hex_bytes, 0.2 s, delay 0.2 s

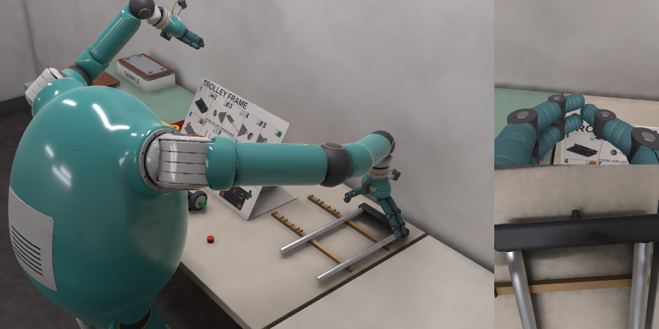R 339 1023 1399, 1 100 -1, 60 -1 -80, 126, tips 0 -99 128, 12 98 131, -12 98 131. L -153 672 1828, 60 63 49, 64 -1 -77, 0, tips 0 13 144, 12 0 145, -12 0 145. Base. Camera 1823, 0 52 86, 100 1 0

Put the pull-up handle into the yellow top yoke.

7FD7FF869800800800000800800800800800800800800800800800800800800800FFF8007A27D68008457DD8008457DD800800800
